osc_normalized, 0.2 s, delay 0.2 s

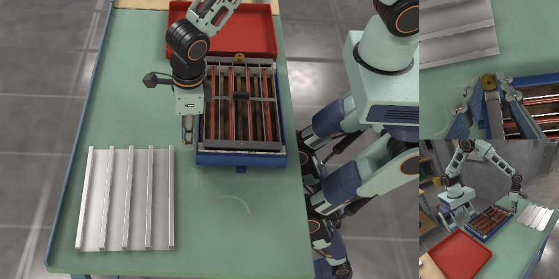R 509 210 68, -1 1 -100, 14 -99 -1, 24. Base. Camera 476 982 941, -2 -66 -75, -100 -2 4

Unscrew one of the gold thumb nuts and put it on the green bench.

[-0.003, 0.001, -0.080, -0.006, -0.002, -0.004, 0.79, 0.000, 0.000, 0.000]
